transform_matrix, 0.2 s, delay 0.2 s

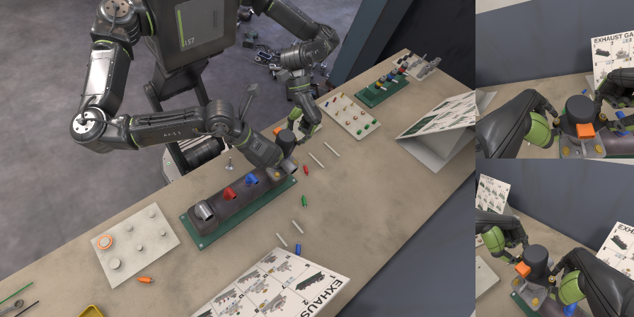R 524 -44 211, -15 41 -90, 95 31 -1, 8, tips 15 30 124, 16 64 125, 7 43 71, -10 40 62, -21 40 56. L 521 56 211, 13 -41 -90, -95 -30 0, 9, tips 15 -30 124, 15 -64 125, 7 -44 68, -10 -40 60, -21 -39 54. Base. Camera 769 -378 821, -40 35 -85, 58 81 6
right matrix: -0.269 0.952 -0.146 0.524 0.857 0.306 0.415 -0.044 0.439 -0.013 -0.898 0.211; gripper: 0.008; thumb: 0.015 0.030 0.124; index: 0.016 0.064 0.125; middle: 0.007 0.043 0.071; ring: -0.010 0.040 0.062; little: -0.021 0.040 0.056
left matrix: 0.274 -0.953 0.133 0.521 -0.862 -0.304 -0.406 0.056 0.428 -0.003 -0.904 0.211; gripper: 0.009; thumb: 0.015 -0.030 0.124; index: 0.015 -0.064 0.125; middle: 0.007 -0.044 0.068; ring: -0.010 -0.040 0.060; little: -0.021 -0.039 0.054
base: 0.000 0.000 0.000

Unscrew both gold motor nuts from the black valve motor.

right matrix: 0.336 0.929 0.155 0.522 0.835 -0.370 0.409 -0.043 0.437 -0.008 -0.900 0.212; gripper: 0.010; thumb: 0.015 0.029 0.124; index: 0.016 0.065 0.125; middle: 0.007 0.043 0.074; ring: -0.010 0.040 0.065; little: -0.021 0.039 0.059
left matrix: -0.333 -0.928 -0.167 0.522 -0.837 0.372 -0.400 0.058 0.434 0.007 -0.901 0.210; gripper: 0.010; thumb: 0.015 -0.030 0.125; middle: 0.006 -0.044 0.073; ring: -0.010 -0.040 0.065; little: -0.021 -0.039 0.059
